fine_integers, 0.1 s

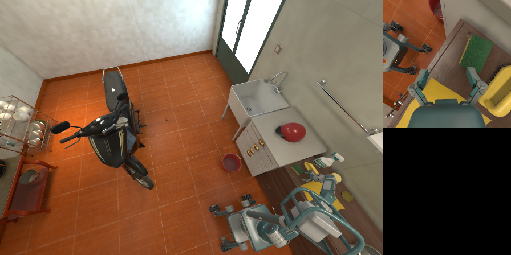R 581 298 102, -28 35 -89, 78 62 0, 70. Base. Camera -531 403 1493, 13 45 -88, 96 -27 0
58118,29751,10154,-11794,-24390,-2740,6983,0,0,0

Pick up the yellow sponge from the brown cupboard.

60449,32189,10257,-13738,-22489,-4208,6985,11,13,2
